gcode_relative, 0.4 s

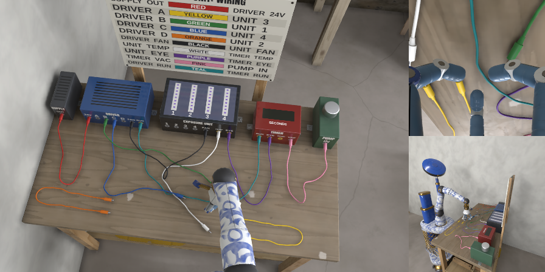R 445 79 42, 0 0 -100, 72 -69 0, 32, tips 0 -24 132, 20 12 133, -21 12 133. Base. Camera 45 97 1478, 41 4 -91, 12 -99 0

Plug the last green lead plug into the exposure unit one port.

G91 G1 X0.6 Y0.2 Z6.7 A0.0 B0.0 C0.0 S31.5
